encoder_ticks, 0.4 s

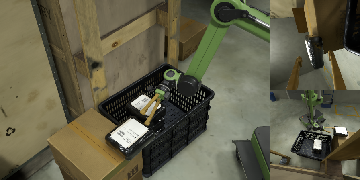R joints -62 71 164 73 82 2, 170 763 496, -78 56 -27, 22 -16 -96, 96. Torso joints 20. Camera -846 769 1614, 74 2 -68, -2 -100 -6
1344,2852,3910,2883,2985,2067,96,20

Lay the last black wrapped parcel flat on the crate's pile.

1327,2919,3928,2965,2968,2062,96,20
